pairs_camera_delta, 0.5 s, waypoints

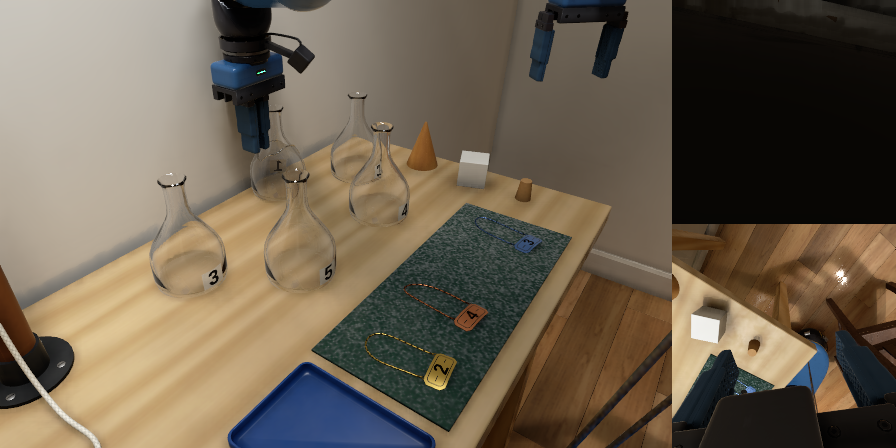R 360 -238 761, 1 84 54, 99 -8 11, 94. L -121 -124 740, 1 84 55, 60 -44 67, 10. Camera 397, -1 -84 -54

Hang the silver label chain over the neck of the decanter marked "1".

R: position x=+0 y=+0 z=+0 | L: position x=+0 y=-8 z=-7 rotation rx=-0.1 ry=+0.7 rz=+0.2
